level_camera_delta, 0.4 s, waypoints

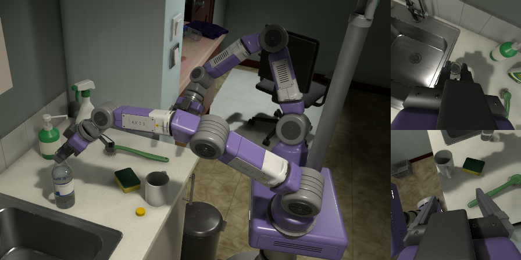R 8 825 1228, -33 68 -65, -89 0 45, 94. L -347 781 988, -67 74 6, 9 0 100, 26. Camera 986, 5 55 83, 100 -9 0

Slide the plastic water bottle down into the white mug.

R500500500 L501497501500500500497
